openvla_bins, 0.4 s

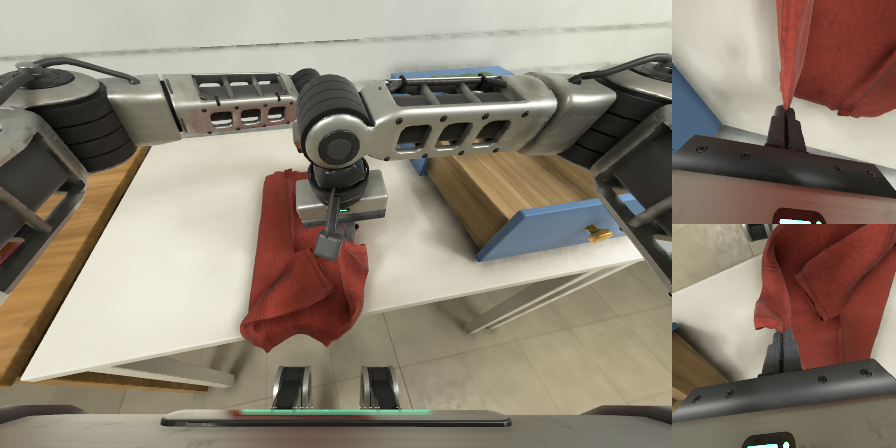R 15 16 380, 9 51 86, -99 13 3, 2. L -24 -175 573, 9 16 98, -99 12 7, 2. Base. Head 0 52. Camera 1212, 0 -62 -78

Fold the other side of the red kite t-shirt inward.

85 137 133 132 156 156 6 101 135 132 123 139 129 4 128 128 128 128 128
